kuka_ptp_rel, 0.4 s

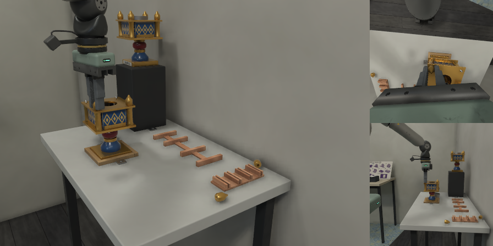R joints 5 18 26 109 -9 56 -165, 480 133 156, 0 0 -100, -17 99 0, 16. Torso joints 499. Base. Camera 230 -583 357, 55 77 -32, 82 -57 1

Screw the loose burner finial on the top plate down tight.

PTP_REL {A1 -2.12, A2 -0.33, A3 -2.59, A4 0.04, A5 0.99, A6 -0.19, A7 13.56}
GRIP(0.3)
